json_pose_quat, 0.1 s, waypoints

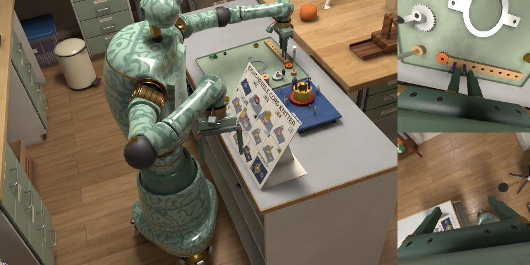R 344 -399 283, 10 -41 -91, -96 -26 1, 110. L 545 517 81, 0 0 -100, -45 89 0, 17. Base. Camera 512 -1316 1241, -18 71 -68, 98 13 -12
{"right": {"position": [0.344, -0.399, 0.283], "rotation": [0.134, 0.778, -0.591, 0.166], "gripper": 0.110}, "left": {"position": [0.545, 0.517, 0.081], "rotation": [0.001, -0.231, 0.973, 0.000], "gripper": 0.017}, "base": [0.000, 0.000, 0.000]}

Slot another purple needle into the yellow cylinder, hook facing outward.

{"right": {"position": [0.345, -0.399, 0.284]}, "left": {"gripper": 0.009}}
